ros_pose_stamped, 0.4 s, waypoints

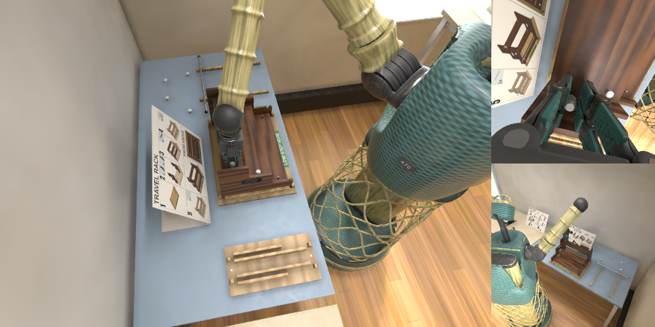R 557 -401 232, 0 -1 -100, -87 48 0, 16. Base. Camera 823 10 1059, -31 -39 -87, -78 63 0
pose: {position: {x: 0.5566, y: -0.4013, z: 0.2320}, orientation: {x: 0.508, y: -0.862, z: 0.003, w: 0.001}}
gripper: {position: 0.0163}
base: {forward: 0.0000, left: 0.0000, turn_left: 0.000}

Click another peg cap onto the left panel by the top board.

pose: {position: {x: 0.5576, y: -0.4012, z: 0.2157}, orientation: {x: 0.508, y: -0.861, z: 0.004, w: 0.002}}
gripper: {position: 0.0074}
